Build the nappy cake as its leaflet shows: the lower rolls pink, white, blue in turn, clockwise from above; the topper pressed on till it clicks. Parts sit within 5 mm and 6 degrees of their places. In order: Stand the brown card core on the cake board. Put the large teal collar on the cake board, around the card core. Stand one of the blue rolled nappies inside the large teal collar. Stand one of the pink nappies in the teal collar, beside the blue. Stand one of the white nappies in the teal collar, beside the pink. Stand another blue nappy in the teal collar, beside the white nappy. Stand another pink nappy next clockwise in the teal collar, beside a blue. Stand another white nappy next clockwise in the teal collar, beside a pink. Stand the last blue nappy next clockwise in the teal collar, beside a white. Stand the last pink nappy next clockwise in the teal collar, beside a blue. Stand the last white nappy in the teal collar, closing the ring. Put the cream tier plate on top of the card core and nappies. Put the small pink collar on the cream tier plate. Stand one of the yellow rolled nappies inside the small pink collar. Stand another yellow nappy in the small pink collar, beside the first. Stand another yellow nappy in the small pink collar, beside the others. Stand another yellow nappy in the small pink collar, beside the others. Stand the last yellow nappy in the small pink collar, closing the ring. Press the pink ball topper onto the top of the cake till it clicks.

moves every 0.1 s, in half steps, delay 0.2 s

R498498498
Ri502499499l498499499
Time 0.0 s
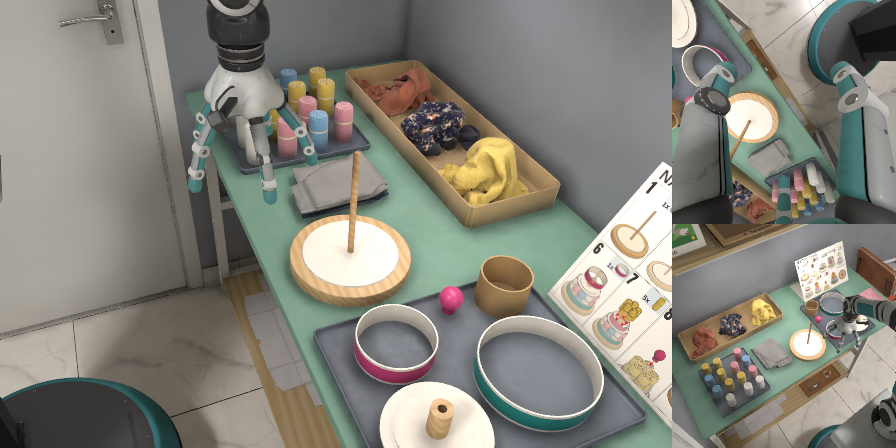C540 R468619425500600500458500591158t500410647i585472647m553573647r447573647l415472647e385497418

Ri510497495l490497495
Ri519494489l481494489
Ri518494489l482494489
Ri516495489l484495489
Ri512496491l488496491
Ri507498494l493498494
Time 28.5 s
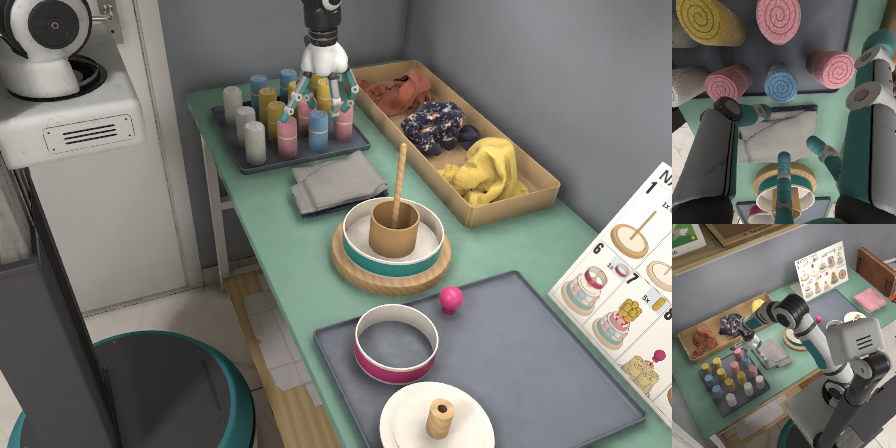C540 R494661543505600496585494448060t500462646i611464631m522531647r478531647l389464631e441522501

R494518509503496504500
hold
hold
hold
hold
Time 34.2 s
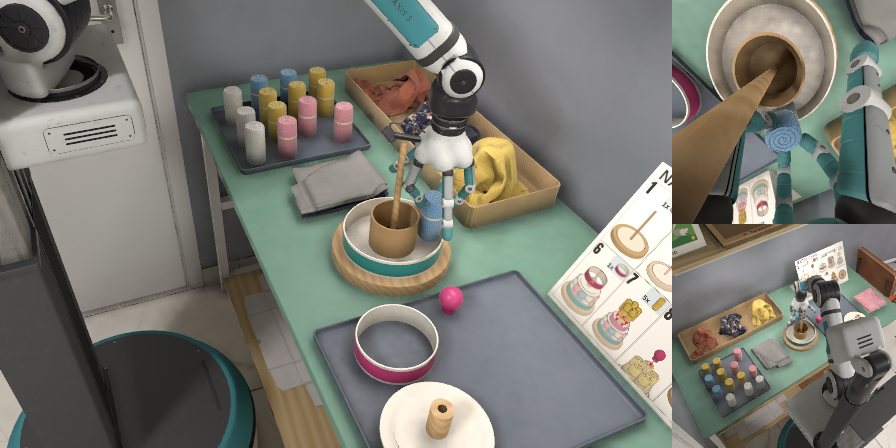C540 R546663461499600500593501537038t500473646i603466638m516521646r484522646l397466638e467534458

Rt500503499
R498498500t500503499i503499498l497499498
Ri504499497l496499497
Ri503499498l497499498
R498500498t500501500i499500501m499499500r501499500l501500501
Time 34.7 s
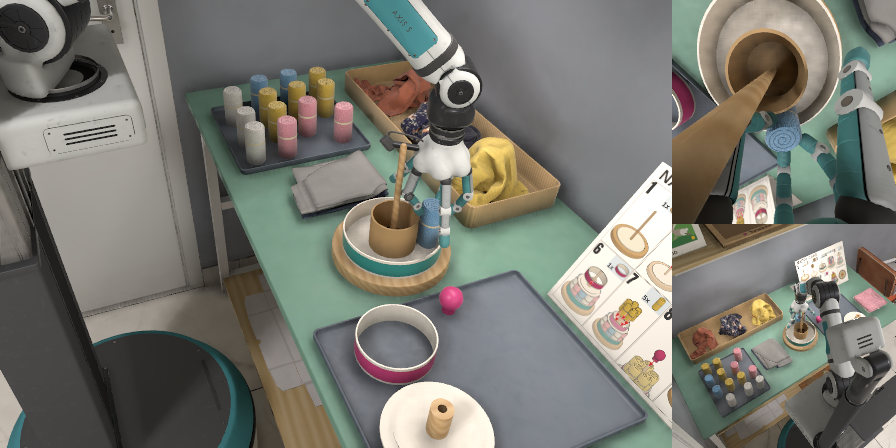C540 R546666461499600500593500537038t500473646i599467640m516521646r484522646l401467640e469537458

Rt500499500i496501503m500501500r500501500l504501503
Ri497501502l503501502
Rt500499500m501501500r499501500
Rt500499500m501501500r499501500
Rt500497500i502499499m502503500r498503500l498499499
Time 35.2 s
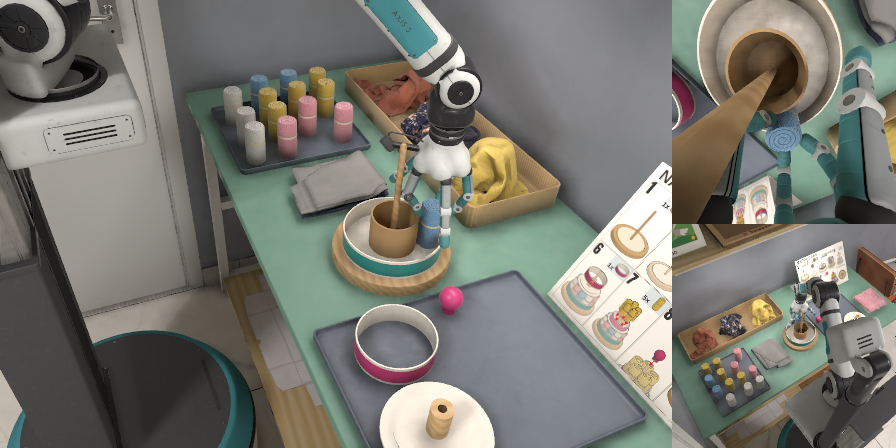C540 R546667461499600500593500537040t500472646i598468641m517522646r483523647l402468641e469537458

Rt500493500i507498495m504506500r496505500l493498495
R498496500t500491500i512496491m505507500r495506500l488497491
R500474502i508498494r496505500l492498494
R505454507500498500500i507498494l492498494
R529452531500486500500i506498495l493498494
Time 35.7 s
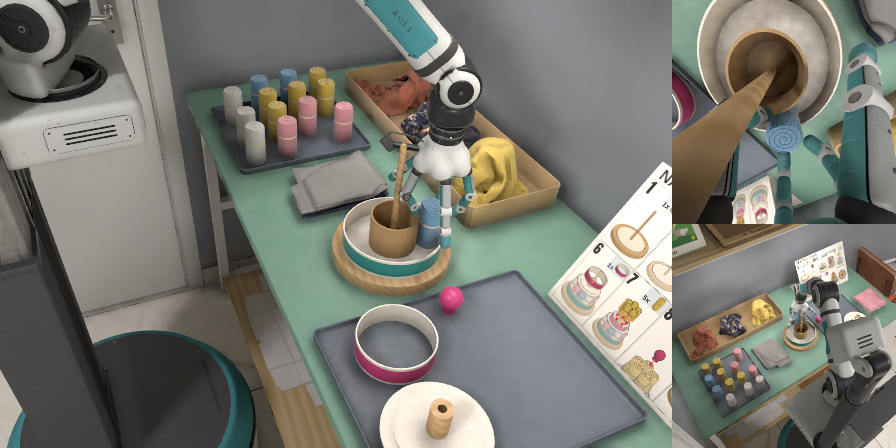C540 R546666461499600500593501537055t500464646i604466637m521528646r479528647l396466637e469537458

R552466559500474500500i506498494
R547486580500466500500
R524496591500464500500l498499498
R490498596500462500500
R462498597500462498500i501500499
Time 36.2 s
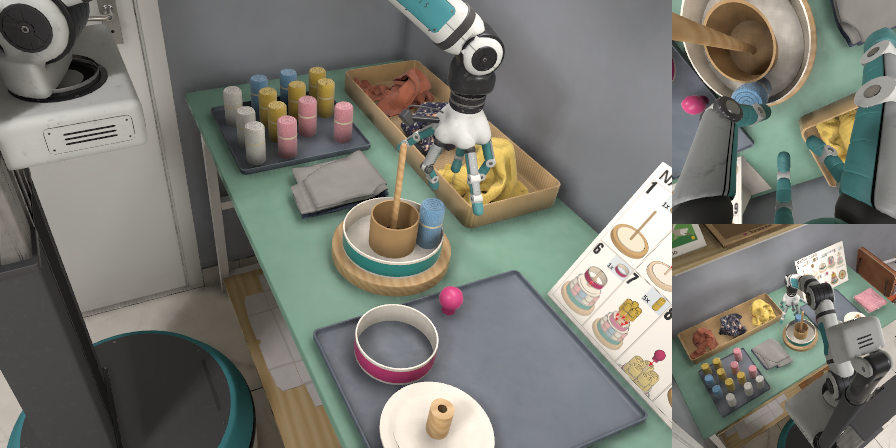C540 R555658475499600500583501555060t500462646i611464630m522530646r478530647l388464630e470539464

R446498596502464498500
R441498593502466500500
R441500591500466500500
R439500592500466500500
R439500592502466500500
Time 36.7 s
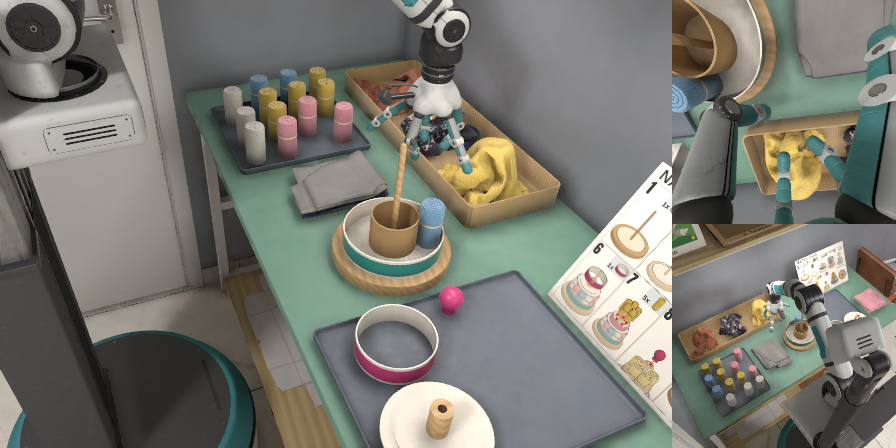C540 R544658501500600500560500580060t500462646i612464629m522530646r478530647l387463629e466536477

R439500592502466500500
R439498592500466502500
R441498591500466502500
R441500591502466500500
R441500591502466500500
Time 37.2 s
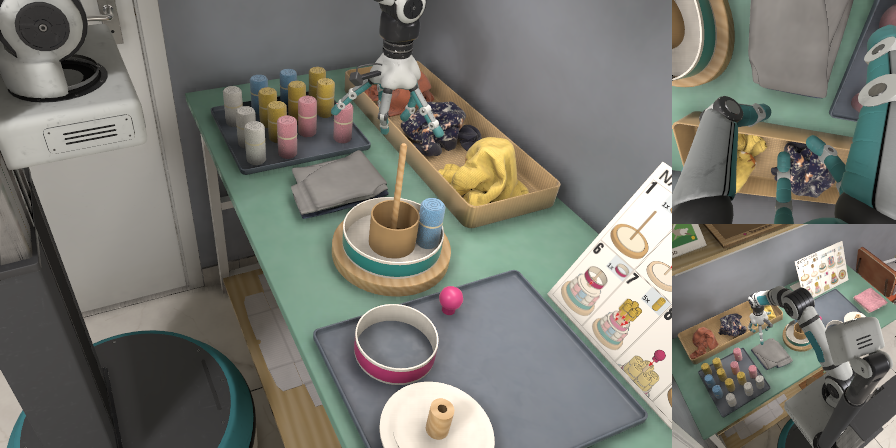C540 R528658527500600499531501595060t500462646i612464629m522530646r478530647l387463629e458532489

R441500591500466500500
R440502589500466500500
R444508587502468500500
R448516578502470502500
R462526554500478502500
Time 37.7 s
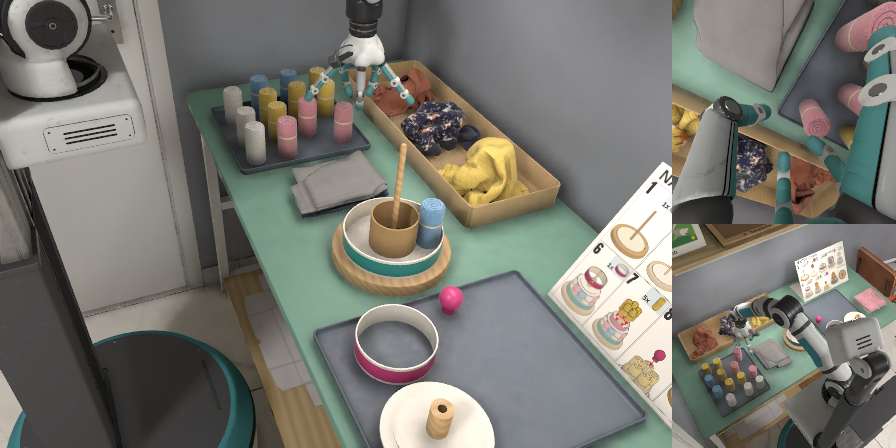C540 R512659553501600499499501600060t500462646i612464629m522530646r478530647l387463629e450532502

R480528531502488500500
R492520510502496500500
R496504501
hold
hold
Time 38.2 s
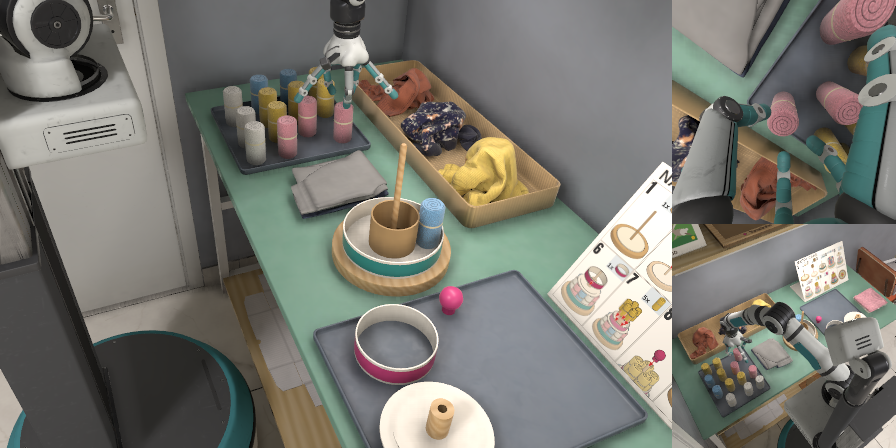C540 R505665564500600500486500599060t500462646i612464629m522530646r478530647l387463629e448537509

hold
hold
R501498496
R501496494
hold
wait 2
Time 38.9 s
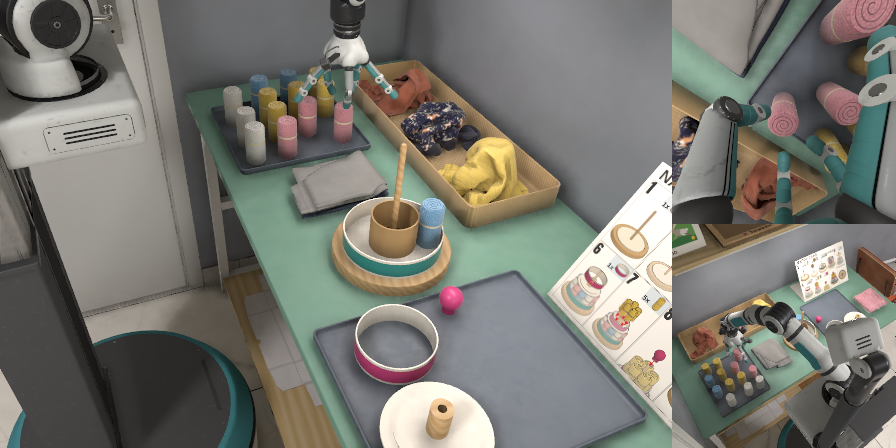C540 R505665563500600500486500599060t500462646i612464629m522530646r478530647l387463629e448537509

R500520498t500503500m498498500r502497500
R499538496t500506500m496495500r505494500
R499538496t500510500m494492500r506492500
R500522498t500507500m496495500r503496500
R497510496m497496500r503495500
Rm499499499r501498499
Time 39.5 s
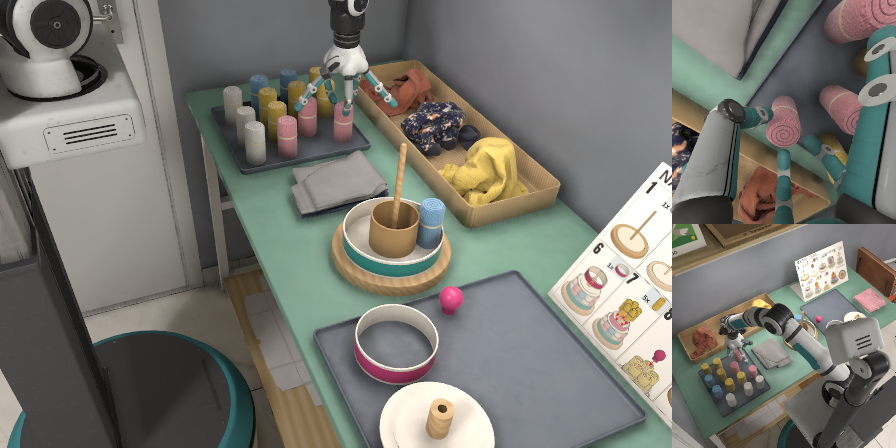C540 R505671563500600500486500599049t500468646i612464629m519526647r481526647l387463629e449541511

Rt500504498i499500501m498497498r503496498l501500501
R499496496t500506497i497501503m497496498r504495497l505502504
R503478493500498500500i494502505l507502506
R507458486500494500500t500506498i494502505l506502505
R521446461500484500500i494502505l506502505
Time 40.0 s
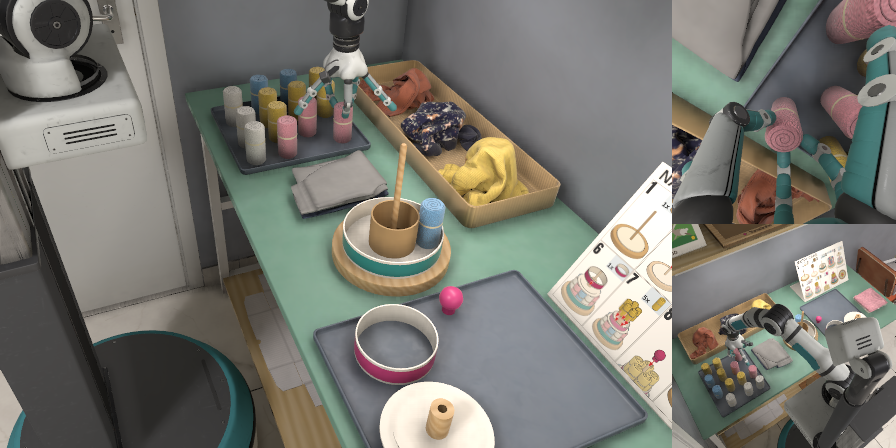C540 R505673563500600500486500599042t500471646i612464630m517523646r483523646l389464631e450541511

R536444434500476500500i494502505l506502505
R547450419500470500500i494502504m497496498l506502504
R548456415500466500500t500504498i494502504l506502504
R550460413500466500500i494502504l503501502
R550460411500466500500i494502504l505502503
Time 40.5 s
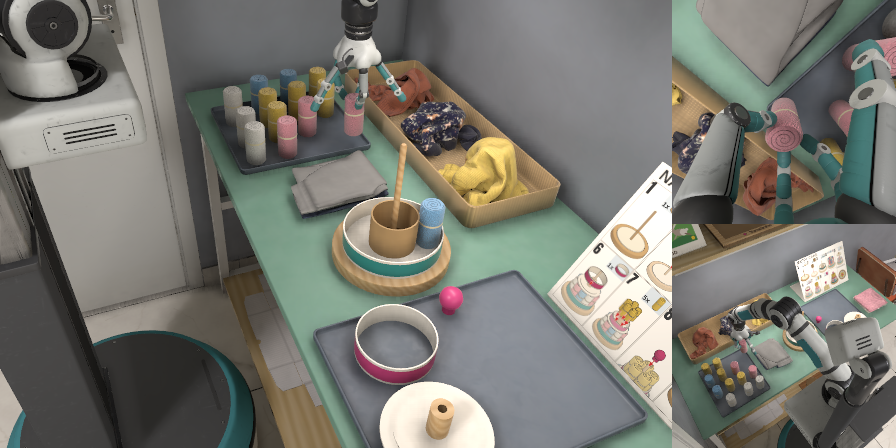C540 R513660551500600500469500595040t500473646i603467637m517523646r484523646l398467638e450532502

R550462411498466500500i494502504
R550460413498464500500i493502504m498497499
R550460413500464500500i493502503l503501502
R552460410500466500500
R550462411500466500500
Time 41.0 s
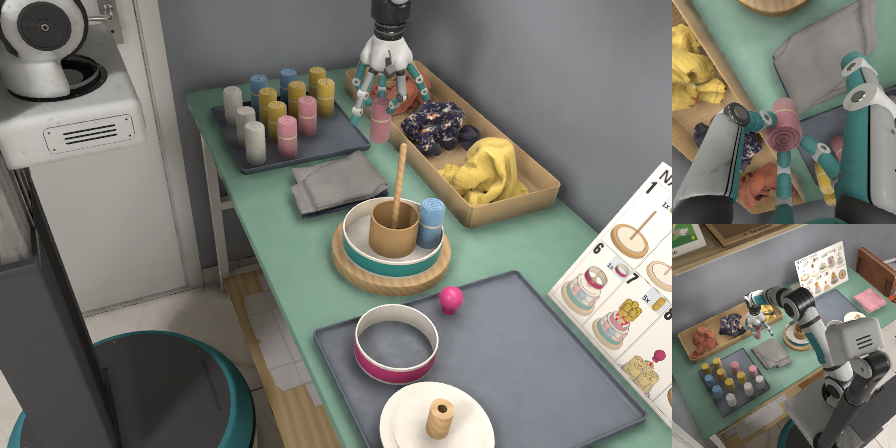C540 R526650527500600500440500580039t500473645i594469643m516522645r484522646l405469643e454526489

R550462411500466498500
R550462411498466498500
R545462409498468500500
R536468405500472500500
R527474399500476500500
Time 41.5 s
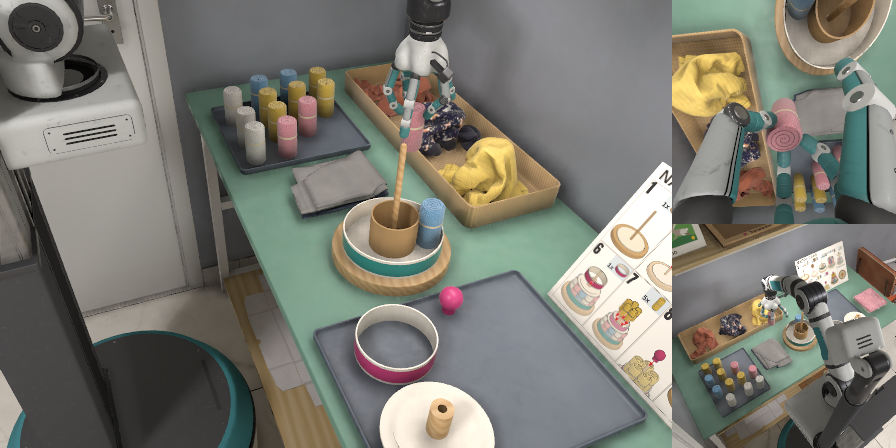C540 R540640503500600500417500556038t500473645i589471645m516522646r484522646l407470644e457524477

R512480396500484500500
R499488394500490500500
R491494392
R485498393498498498500
R482508398
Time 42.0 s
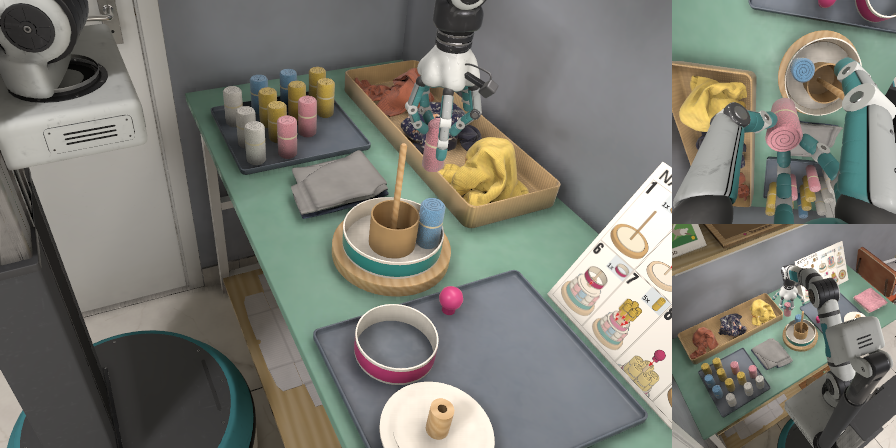C540 R546634476500600501408499539038t500473645i589471645m516522646r484522646l407470644e458522464

R482516408
R487524435
R493528465500500500500
R495520485
hold
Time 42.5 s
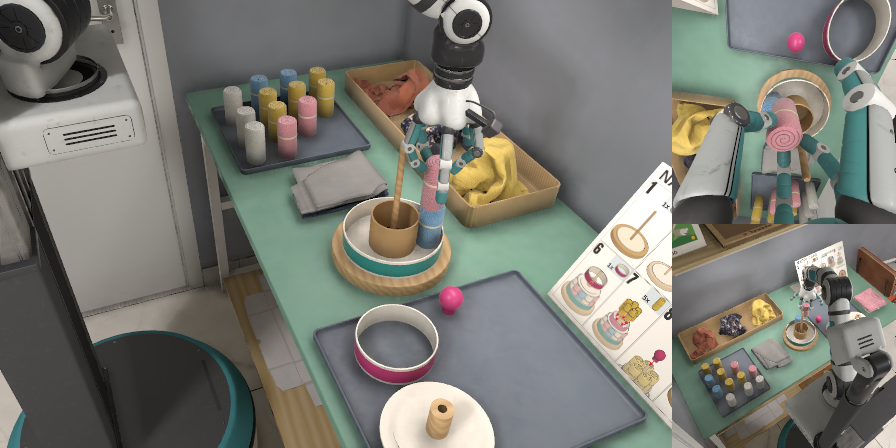C540 R543637451500600500408500538038t500473645i589471645m516522646r484522646l407470644e456520454

Ri500500501m497498499l499500499
hold
Rl500500499
Rl502500501
R498498502r503497499l503501501
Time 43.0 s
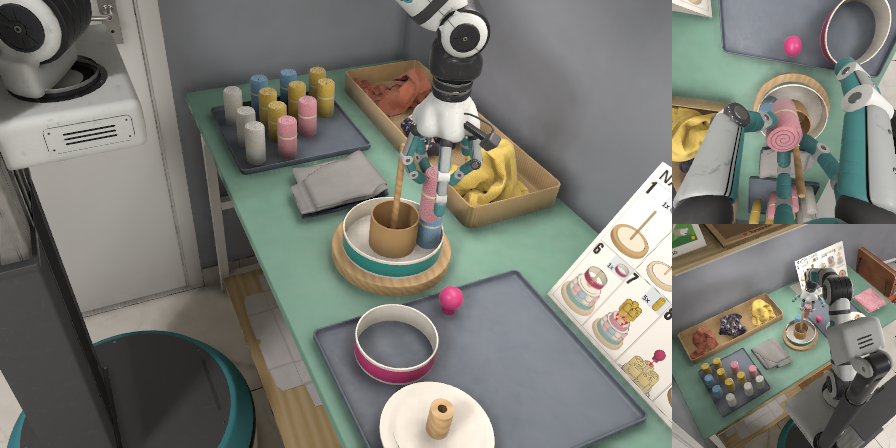C540 R542640449500600500408500538038t500473645i590471645m516522646r484522646l407470644e457521453

Rl504501502
Rl503501501
Rm498497499
hold
Rt500504499
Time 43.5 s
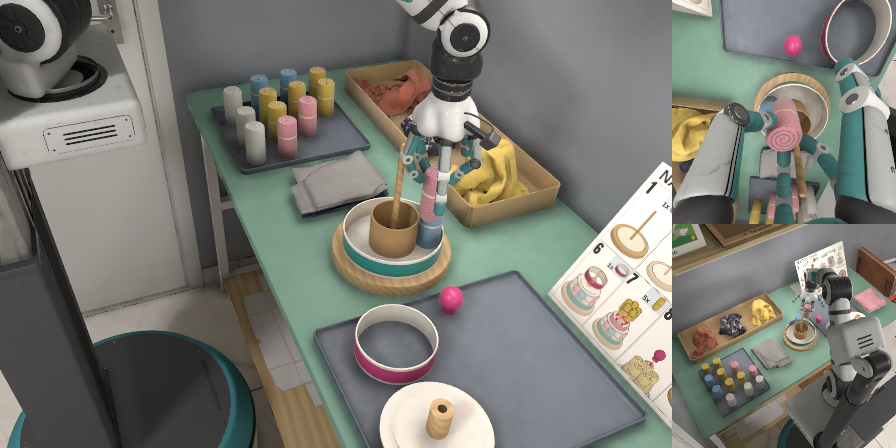C540 R542640449500600500408500538038t500473645i589471645m516522646r484522646l411471645e457521453

R496510501
R496532499
R496552499500500502500m497497499
R498566498
R498572500
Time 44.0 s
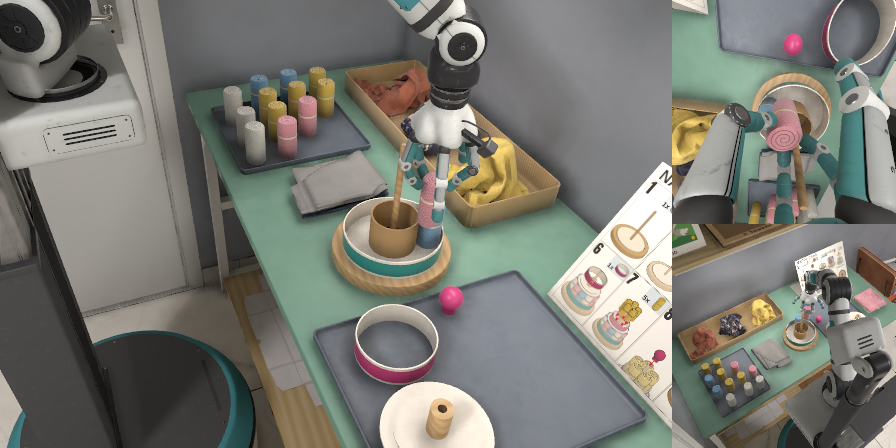C540 R542645449500600500408500538038t500473646i589471645m516522646r484522646l411471645e458522453

R498568500
R498558500
R498548500
R500532500
R498512500
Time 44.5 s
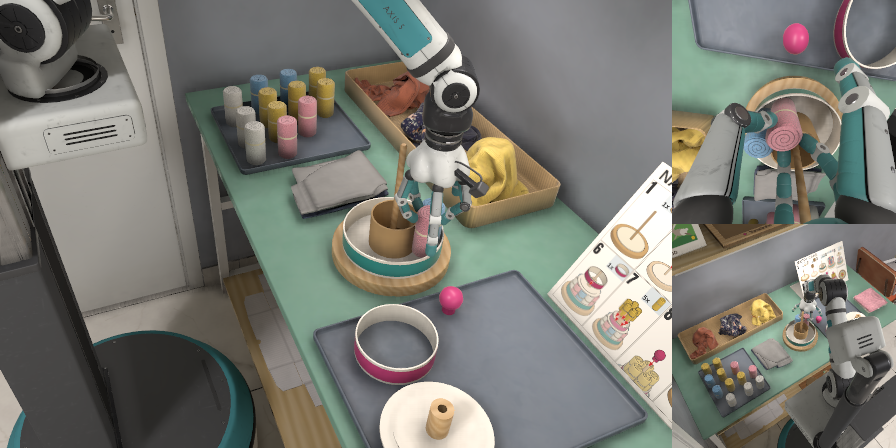C540 R542663449499600500408499538037t500474646i589471645m516522646r484522646l411471645e466532453

hold
hold
hold
R498500500t500502499m498498499r501498499
Rt500499500m500499500r500499500
Rm500501500r500501500
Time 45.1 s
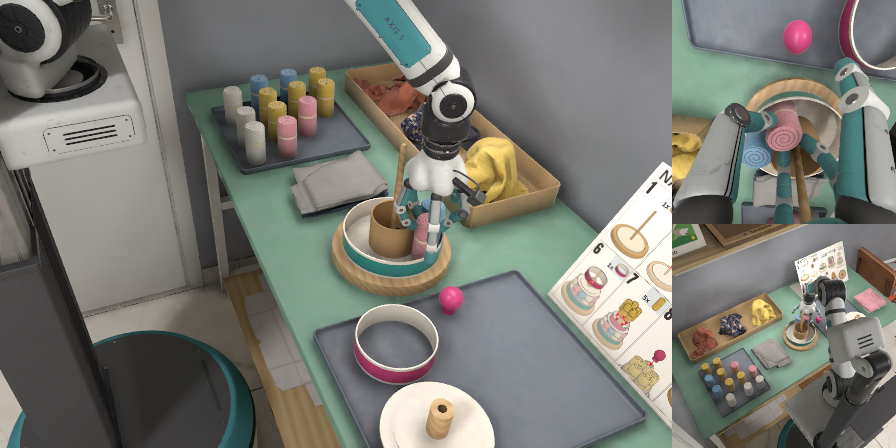C540 R542666450499600500408499538037t500474646i589471645m516522646r484522646l411471645e467534453

Rt500499500m501501500r500501500
Rm501502500r499502500
Rt500499500
Rt500495500i502500499m503504500r497505500l498499499
R498496498t500491500i512496493m505507500r495507500l488496494
R498476498i516495490l487496492
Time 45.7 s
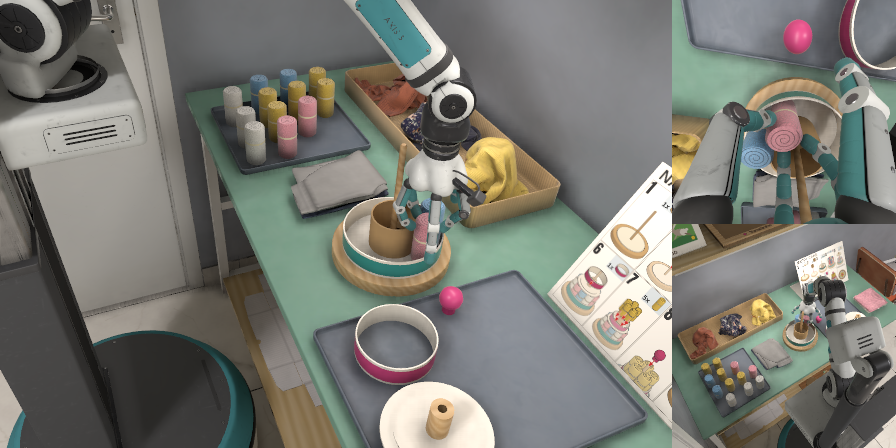C540 R542666450499600500408499538042t500471646i589471645m517524646r483524646l411471645e467534453

R500450500i516495489l487496492
R500422500i512496491l488496491
R498404500t500499500i509497493l490497492
R496394501i506498495l492497493
R494394501t500499500i504499497
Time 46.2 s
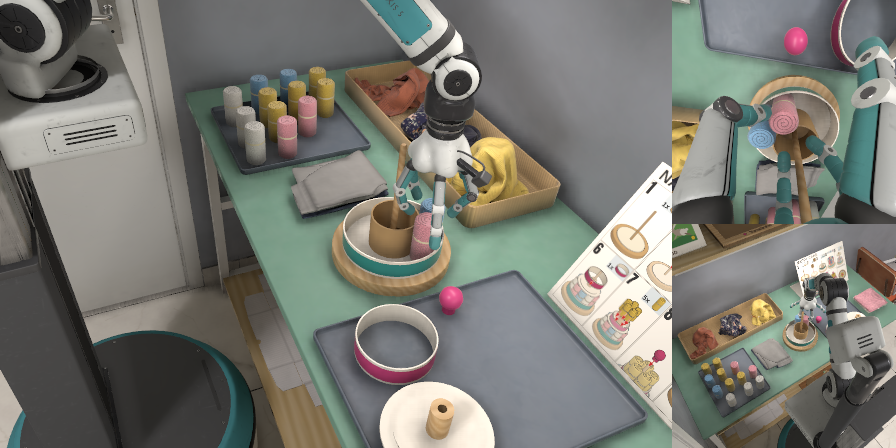C540 R542654450500600500408500538058t500463646i607465634m522530646r478530646l394466635e464529453

R489396508500502500500t500500501
R479404518500506500500
R457436541500510502500l499500499
R435474562500516502500
R425498574500520500500
